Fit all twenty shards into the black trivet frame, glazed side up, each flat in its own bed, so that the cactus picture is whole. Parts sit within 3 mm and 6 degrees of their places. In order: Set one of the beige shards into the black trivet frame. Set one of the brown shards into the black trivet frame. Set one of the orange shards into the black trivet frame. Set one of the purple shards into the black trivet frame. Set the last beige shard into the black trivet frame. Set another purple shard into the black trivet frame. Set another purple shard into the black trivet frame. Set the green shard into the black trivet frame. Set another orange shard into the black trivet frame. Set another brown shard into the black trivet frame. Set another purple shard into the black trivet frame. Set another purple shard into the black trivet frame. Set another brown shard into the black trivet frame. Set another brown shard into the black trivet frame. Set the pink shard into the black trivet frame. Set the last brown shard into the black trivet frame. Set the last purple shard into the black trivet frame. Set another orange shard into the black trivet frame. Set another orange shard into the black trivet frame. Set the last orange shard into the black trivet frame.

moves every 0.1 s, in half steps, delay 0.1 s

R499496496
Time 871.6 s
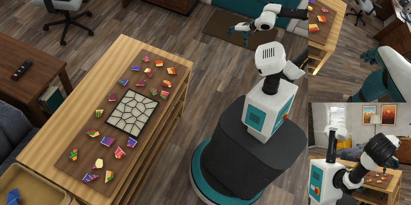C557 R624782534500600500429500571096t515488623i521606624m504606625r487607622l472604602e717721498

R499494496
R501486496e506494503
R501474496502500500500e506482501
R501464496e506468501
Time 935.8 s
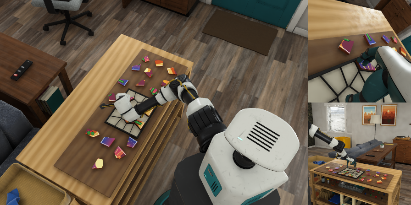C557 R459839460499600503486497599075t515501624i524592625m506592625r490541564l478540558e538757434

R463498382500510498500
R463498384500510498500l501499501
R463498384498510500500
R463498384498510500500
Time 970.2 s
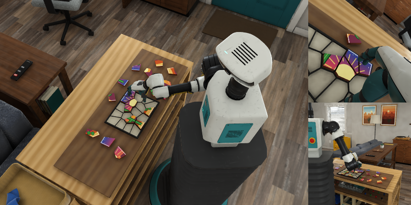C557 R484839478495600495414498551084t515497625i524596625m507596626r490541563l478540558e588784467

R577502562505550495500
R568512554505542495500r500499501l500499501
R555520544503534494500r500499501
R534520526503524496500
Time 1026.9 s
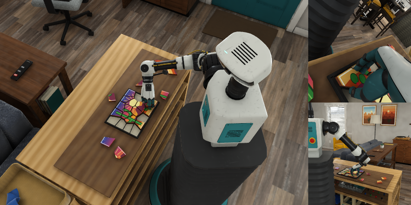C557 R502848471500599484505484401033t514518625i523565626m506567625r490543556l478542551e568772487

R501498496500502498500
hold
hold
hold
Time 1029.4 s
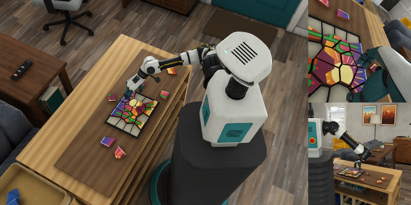C557 R478839480491599493420488441066t515506624i523588625m506587625r490540566l479539560e575766492

R482498523502558498500
R488498524502558498500
R492498525503558496500
R497498528503558496500
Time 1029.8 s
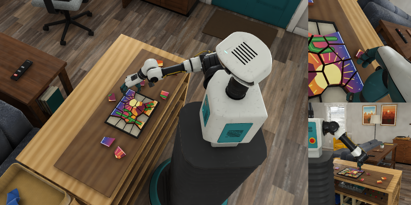C557 R473839486490600498402490484066t515506624i523588625m506587625r490540566l479539560e578772486

R501498531503558496500
R505500531500558498500
R509500532500558498500
R515500533501558496500
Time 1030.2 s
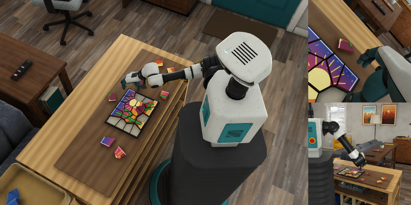C557 R473839493493600501404493526066t515506624i523588625m506587625r490540566l479539560e579778479

R520498536501560496500
R524498537501560496500
R528498537501558496500
R534500540498558498500
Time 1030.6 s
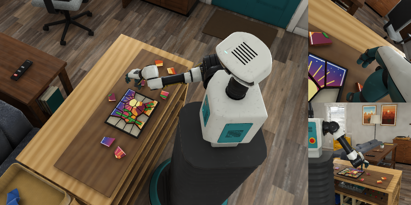C557 R477839500496600503424495564066t515506624i523588625m506587625r490540566l479539560e578780476

R536502539498556498500
R535510534500548498500
R530520527500538498500
R519520517500524498500
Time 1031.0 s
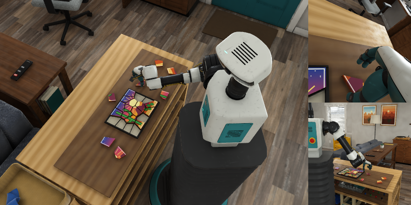C557 R485840509498600503455496589066t515506624i523588625m506587625r490540566l479539560e577781475

R511514508500514498500
hold
R500500498
hold
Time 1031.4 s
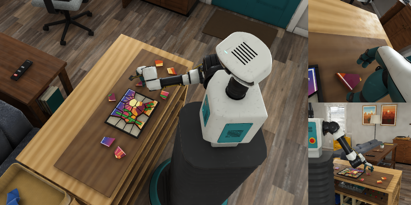C557 R488844512499600503466497594066t515506624i523588625m506587625r490540566l479539560e576782474

hold
R498508498t500505500i500495500m500495500
R498520498
R500526498t500505500i500495500m500495500
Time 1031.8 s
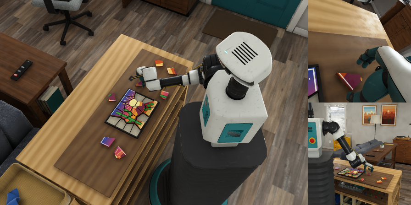C557 R487846512499600503466497594062t515508624i523585625m506585625r490540566l479539560e575783473

R500524498t500504500i500495500m500495500
R498518498t500504500i500495500m500495500
R498510498t500504500i500495500m501495500
Rt500504500i500495500m501495500
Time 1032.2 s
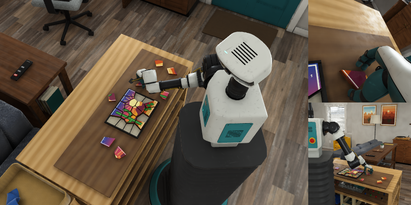C557 R488851511499600503466497594051t515513624i523579625m506579625r490540566l479539560e574785470

Rt500504500i500495500m500495500
R500498500t500504500i500495500m500495500
Rt500504500i500495500m500495500
Rt500504500i500495500m500495500
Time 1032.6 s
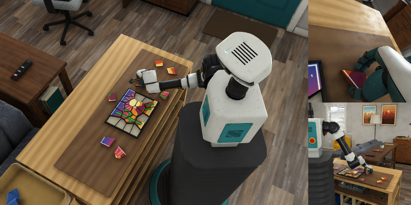C557 R487851512499600503466497594039t515518624i523572625m506572625r490540566l479539560e574785470

Rt500501500i500495500m499500500
Rt500499500i500495500m500501500
Ri500495500
Ri500495500
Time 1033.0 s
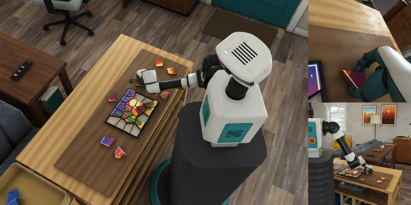C557 R487851512499600503466497594036t515518625i523566626m506572626r490540566l479539560e574785470

Ri500495500
Ri500494500
Rt500504500i500499500m500498500
Rt500509499i500498499m500496499r500500498l500500499
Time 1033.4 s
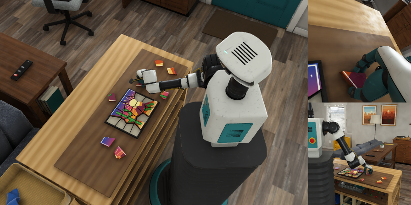C557 R487851512499600503466497594034t515517625i524561626m507572626r490540566l479539560e574785470

Rt500508499m500497499r500500497l501500497
hold
Rt500507499i499496499m500497499r500500497l501501497
R500496498t501508499r500500497
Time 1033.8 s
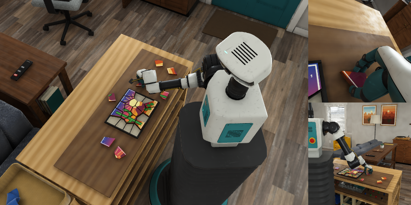C557 R487851512499600503466497594032t515520624i524562626m507571625r490540563l479539557e574785470

R500488498m499496499l500500498
R498478498t501510498i499494498m499494498r500500497l500500498
R496458497i499493498m500494499l500500498
R495444495500496500500r500501497l500501498
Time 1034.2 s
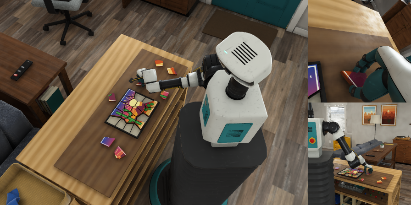C557 R487848512499600503466497594031t515520624i523562625m506570625r490540560l479540554e574784471

R488446488500486500500t500511498l500501498
R479458482500476500500r500501498
R466474474502464502500r500501498l500501498
R461490467502454502500t501512498
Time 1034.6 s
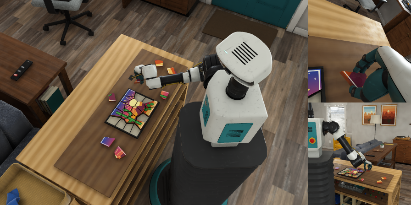C557 R484839509498600503454497589030t515520624i523561625m507569625r490541557l478541552e576780476

R460496463502450502500t501513498r500501499l500501499
R461496465499448504500r500501499
R467498466499446504500i499493498m499494498
R473498467499446504500
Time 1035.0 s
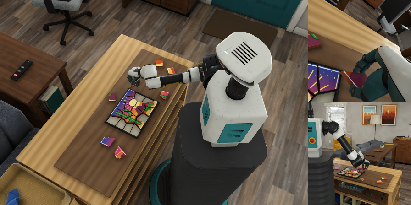C557 R477838503496600503428495569030t515520624i523561625m507570626r490542556l478542551e576780476

R477496470499446504500
R483496471499446504500
R487496471499446504500
R490496474497446504500
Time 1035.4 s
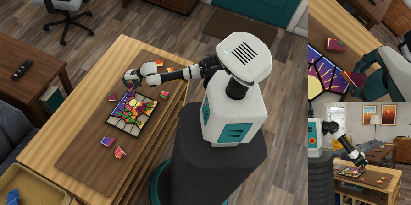C557 R471838495493600500405493531030t515520624i523561625m506569625r490543556l478542551e577778479

R496496475497446504500
R500498476497446504500
R504498476498446502500
R508498479498446502500
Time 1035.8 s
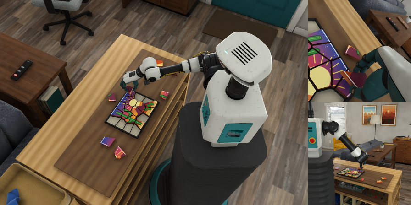C557 R470838491491600496400491496030t515520624i523561625m506569625r490543556l478542551e576773486

R514496480496446501500
R517496481496448501500
R523496482496446501500
R527496482496444499500
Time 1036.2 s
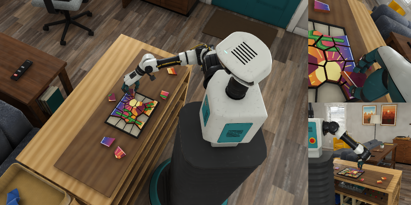C557 R473839487492599491410489459030t515520624i523561625m506569625r490543556l478542551e572766492

R531496483496446499500
R535496484494446499500
R541496485494444499500
R545496487496444499500
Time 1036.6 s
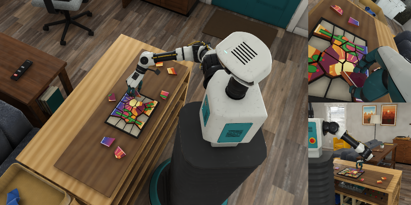C557 R480839483497599485437486423030t515520624i523561625m506569625r490543556l478542551e567763495

R551496488496446497500
R553500489496448497500
R550510490496454497500
R542518493498464498500
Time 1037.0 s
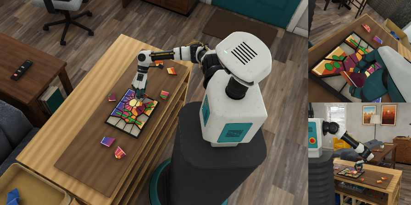C557 R491839481503598483471484406030t515520624i523561625m506569625r490543556l478542551e564764494

R529518495498476498500
R515512496498486498500
R506504499
R502500498
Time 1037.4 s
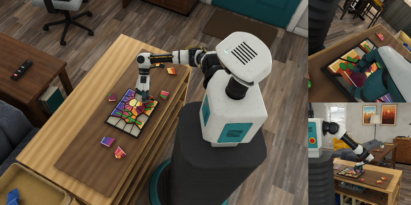C557 R496843480506598482485483403030t515520624i523561625m506569625r490543556l478542551e562768491

hold
hold
R501500496500500498500
R501502496
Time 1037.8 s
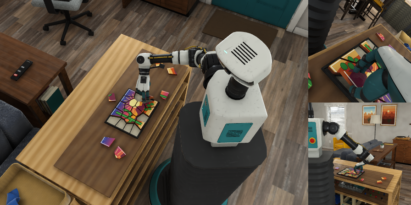C557 R496843480507598482486483402030t515520624i523561625m506569625r490543556l478542551e562768490

R499508496500498498500
R499510496498498498500
R501512496
R501514496
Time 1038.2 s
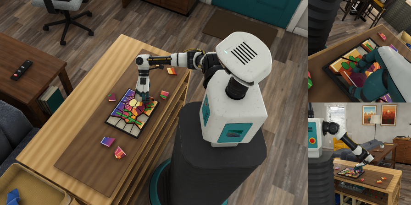C557 R496845480508598481486483402030t515520624i523561625m506569625r490543556l478542551e560771488

R500510498
R500504498
hold
hold
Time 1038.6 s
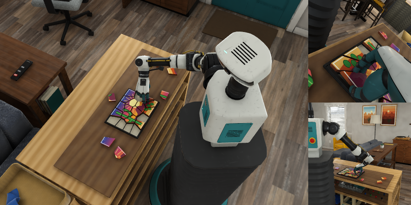C557 R496848479509598481486482403030t515520624i523561625m506569625r490543556l478542551e559772486

hold
Rt501507499i500497499m500497499
Rt499500500i500499500m500499500
Rt500498500i500502500m500502500
R500496498t500496500i500504500m500504500
R500486498t500495500i500513500m500507500r500499502l500499501
R500472498t500497500i500513500m500504500r500498506l501497503
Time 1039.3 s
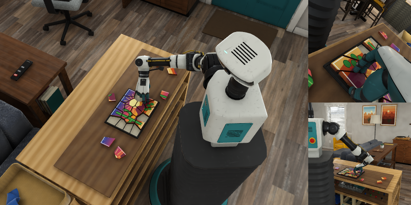C557 R496848479509598481486483402034t515517624i524563626m506571625r490543556l478542551e559772486

R500454498t500502500i500509500r500499505l500499504
R500442498r500499503l500499503
R500448498t500503500r500500502l501500505
R501464496r500500502
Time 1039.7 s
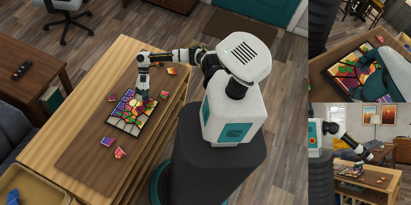C557 R497838480509598482487483402043t515517625i524575626m506576626r490541561l478540555e562767492

R501480496t500501500r500500502l501500504
R500492498r500500502l500500502
Rr500500502
Rr500500502
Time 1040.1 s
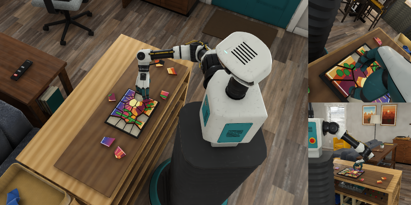C557 R497835479509598481486483402042t515518625i524575626m506576626r490541564l479539559e564763495

B499501501
B495506508
Rr500500501 B487516519
B479525531
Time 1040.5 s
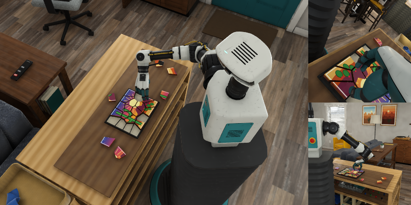C557 R496836477509598481488482402042t515518625i524575626m506576626r490541565l479539559e563763494

B473531539
B471533542
B474530538
R497500504500500500500 B480523529
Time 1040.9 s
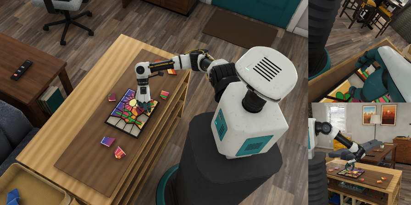C557 R498835456511598483498483402042t515518625i524575626m506576626r490541566l479539559e563763481

B490512515
R493504507
hold
hold
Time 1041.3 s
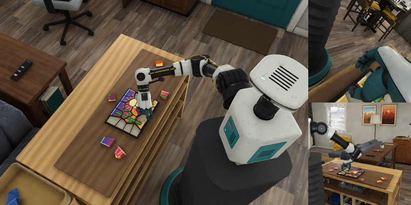C557 R500835447512598484504483402042t515518625i524575626m506576626r490541566l479539559e562764473

hold
hold
hold
hold
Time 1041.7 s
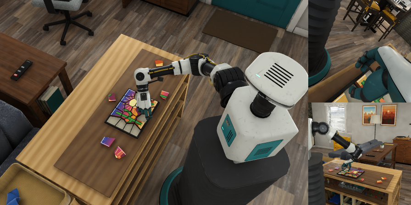C557 R499835447512598483503483402042t515518625i524575626m506576626r490541566l479539559e563763474

hold
hold
hold
R497496493500502500500t500493500i500507500m500507500
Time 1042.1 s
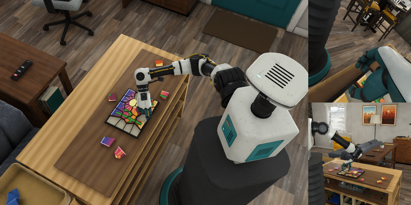C557 R499835447512598483503483402042t515518625i524575626m506576626r490541566l479539559e563763474

R492496485502506500500t500485500i500515500m500515500
R479496466504518503500
R464498447506530503500
R449498431506540503500
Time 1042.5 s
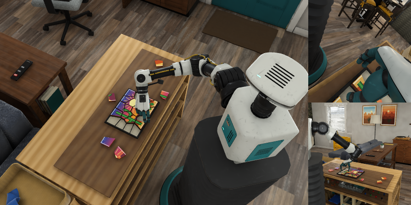C557 R496835442509598484494485401069t515505625i524589626m506589626r490541566l479539559e564764473

R439498417507546505500
R434498410509550506500
R432496408510550504500
R430496407510552504500
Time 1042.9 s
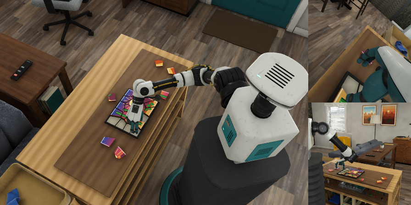C557 R483835425502599488462489408072t515503624i524590626m506590625r490541566l479539559e566773465

R430498407510552502500
R432502408510552502500
R434512412510550502500
R442528421510544500500
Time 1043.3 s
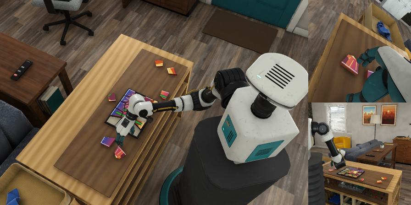C557 R468836406498600494430494429072t515503624i524590626m506590625r490541566l479539559e564790438

R454538435508534499500
R472534459506522499500
R487524480504512501500
R495510491
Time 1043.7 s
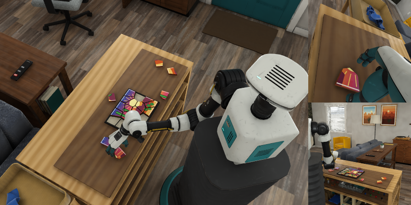C557 R459843395499600499416498445072t515503624i524590626m506590625r490541566l479539559e559794414

hold
hold
R502498498
hold
hold
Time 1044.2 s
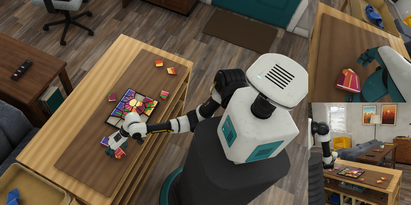C557 R459844395498600499416498446072t515503624i524590626m506590625r490541566l479539559e558794412

hold
R502498500
hold
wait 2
R502508498t500505500i500496500m500495500
